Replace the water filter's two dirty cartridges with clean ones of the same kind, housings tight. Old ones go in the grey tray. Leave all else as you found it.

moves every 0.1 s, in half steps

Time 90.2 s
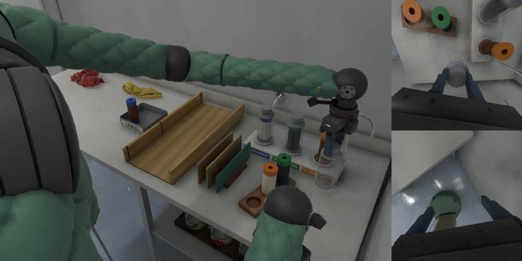C535 R533669353500600500559500419110e474658250 L590654439499600500579501562041e471594484

L498568499
L496548498
L496530500
L496518503
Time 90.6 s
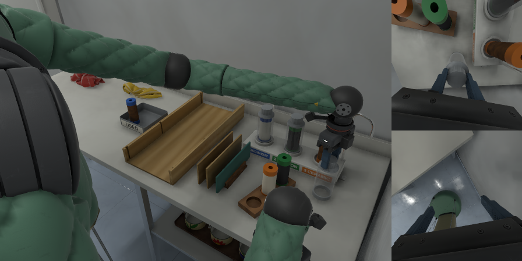C535 R533669352500600500559500419110e474658250 L590664439500600500579500562041e470599481

L496508503
hold
hold
L497496501501500498525
hold
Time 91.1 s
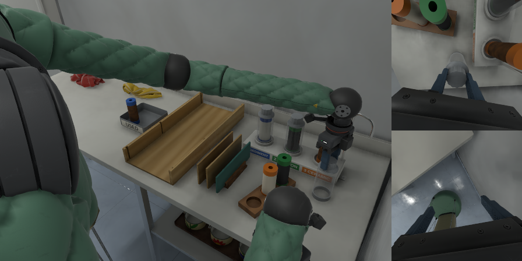C535 R533669353500600500559500419110e474658250 L590665439500600500579500562047e470600481

L498498499500500500500
hold
L496488500
L495474502
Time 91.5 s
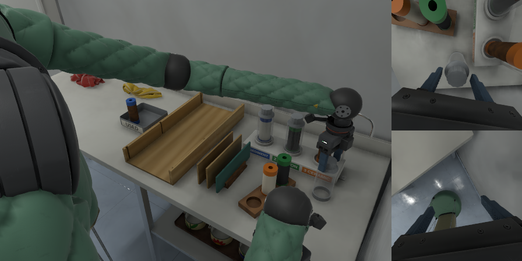C535 R533669352500600500559500419110e474658250 L590665439500600500579500562066e470600481

L496460503
L498448508500498500500
L507448526500496500500
L513456552500496500500
